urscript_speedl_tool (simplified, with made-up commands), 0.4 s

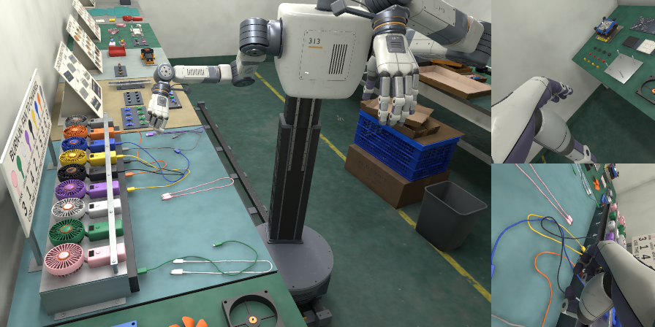R -309 674 1248, -36 93 -12, 32 0 -95, 10, tips 18 29 106, 18 65 108, 6 43 74, -10 40 66, -21 39 60. L 277 293 691, 0 100 0, -4 0 100, 96, tips 15 12 123, 21 -106 124, 4 -106 125, -13 -107 122, -28 -104 102. Base. Camera 791, 3 54 84, 100 -5 0

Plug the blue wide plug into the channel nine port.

right: speedl(in_tool([0.171, -0.020, 0.020, 0.01, -0.01, 0.00]), a=5)
right: rq_move(226)
right: set_thumb([0.000, 0.000, 0.000])
right: set_index([0.000, 0.000, 0.000])
right: set_middle([0.000, 0.000, 0.000])
right: set_ring([0.000, 0.000, 0.000])
right: set_little([0.000, 0.000, 0.000])
left: speedl(in_tool([0.000, 0.000, 0.000, 0.00, 0.00, 0.00]), a=5)
left: rq_move(0)
left: set_thumb([0.000, 0.000, 0.000])
left: set_index([0.000, 0.000, 0.000])
left: set_middle([0.000, 0.000, 0.000])
left: set_ring([0.000, 0.000, 0.000])
left: set_little([0.000, 0.000, 0.000])
set_base([0.000, 0.000, 0.000])
